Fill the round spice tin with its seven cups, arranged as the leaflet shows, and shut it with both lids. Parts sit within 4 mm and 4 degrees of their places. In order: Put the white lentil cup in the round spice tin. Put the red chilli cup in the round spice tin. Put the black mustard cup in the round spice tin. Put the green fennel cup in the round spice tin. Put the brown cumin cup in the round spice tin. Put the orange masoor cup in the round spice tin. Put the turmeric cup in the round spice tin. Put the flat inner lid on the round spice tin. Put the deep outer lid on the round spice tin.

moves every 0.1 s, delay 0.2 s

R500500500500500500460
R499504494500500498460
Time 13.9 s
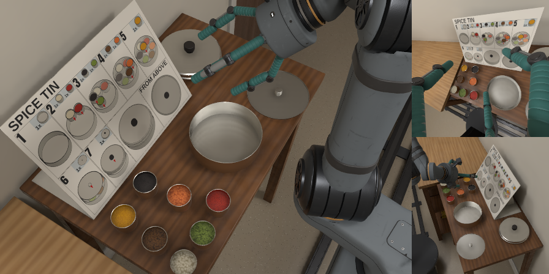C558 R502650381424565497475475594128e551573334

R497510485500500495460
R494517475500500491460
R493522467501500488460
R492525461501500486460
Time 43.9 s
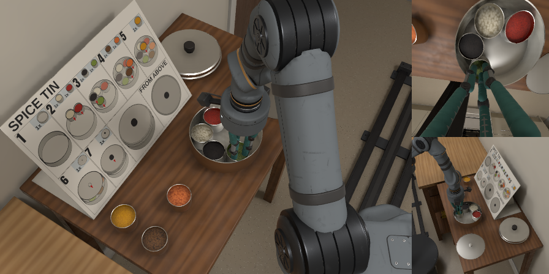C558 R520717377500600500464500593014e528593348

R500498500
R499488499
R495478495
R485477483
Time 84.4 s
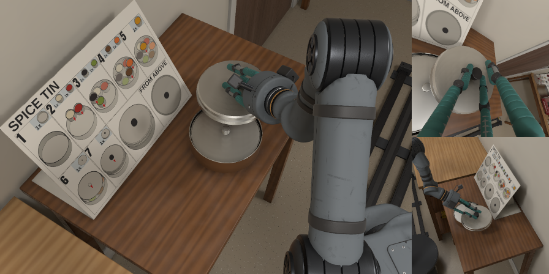C558 R517694411462553576476415547037e545599342

R490505473
R494506484
R497504493
hold
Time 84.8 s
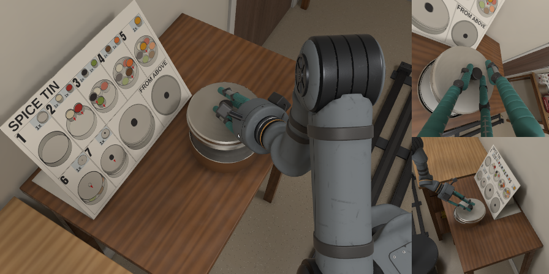C558 R511695396462553576476415547037e541598334

hold
hold
hold
R502500493
R503502486
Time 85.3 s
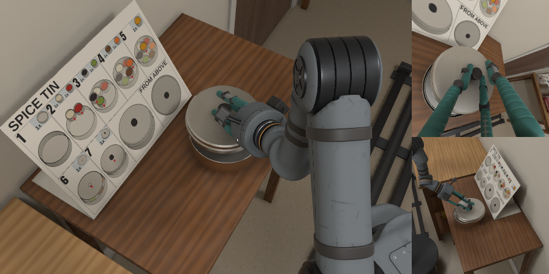C558 R511696395462553575476415547037e540599334

R503505487
R502509491
R501507497
hold
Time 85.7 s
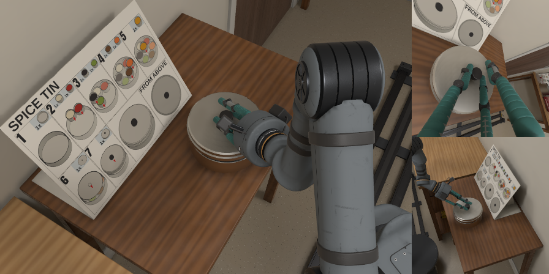C558 R512698391462553576476415547037e541600333

hold
hold
hold
hold
R500500500
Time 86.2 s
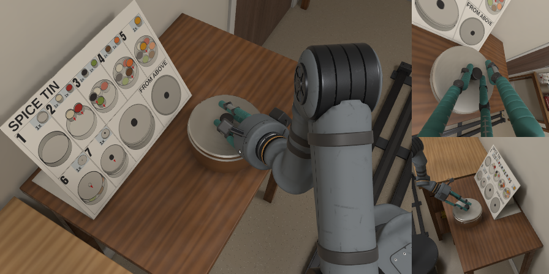C558 R512699390462553576476415547037e541602334

R500501500
R500503500
R500505499
R501506499
R501506499
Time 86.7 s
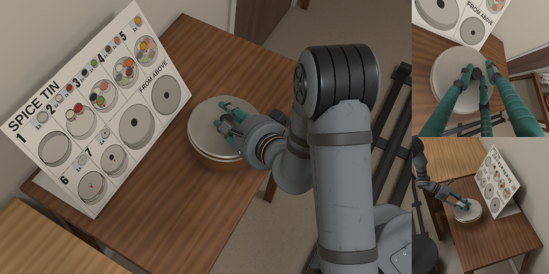C558 R512700390462553576476415547037e541602334

R500505500
R500505500499500500500
R500505500
R500505499
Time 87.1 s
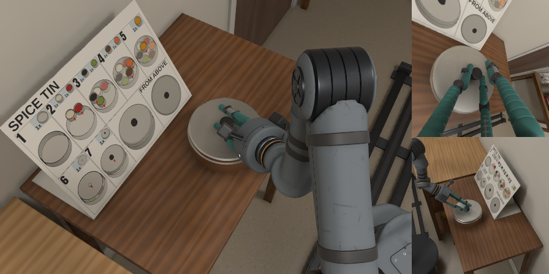C558 R512703390462553576476415547037e541605336

R500500500500500500500
hold
hold
hold
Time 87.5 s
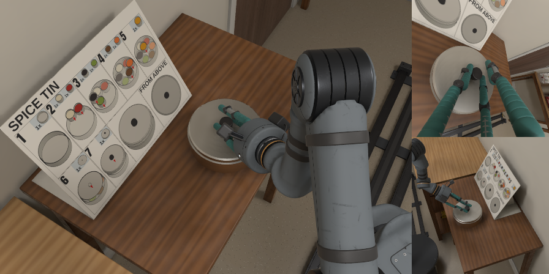C558 R512703390461553575476415547037e541606336

hold
hold
R501500499500500500511
hold
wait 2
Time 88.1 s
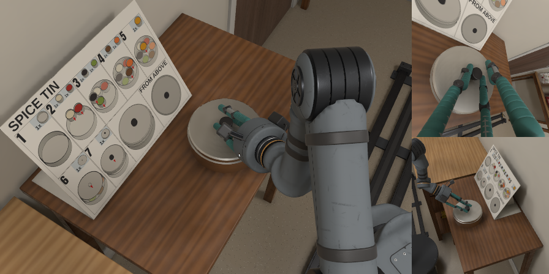C558 R512703390461553575476415547039e541605336

hold
R500493499
R502484496500500500532
R505476491
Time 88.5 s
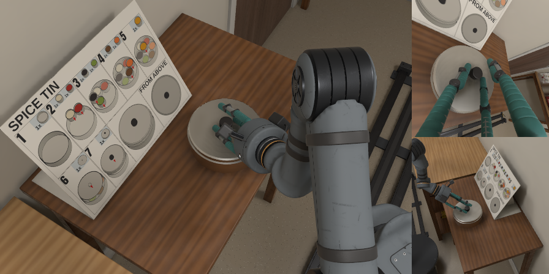C558 R512703390461553575476415547048e541605336

R507471486e508471470
R509468481e510469461
R512467477e513470455
R511472478e513475454
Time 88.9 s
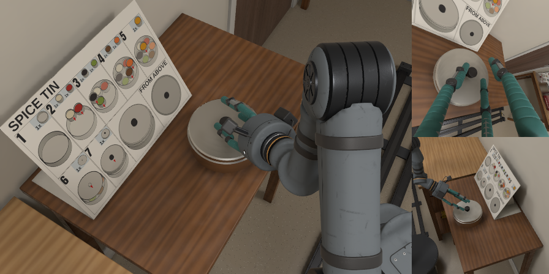C558 R514694387461553575476415547061e543596328

R509477482e512481458
R507483487e509485469
R505488491e506491480
R501495496e503495488
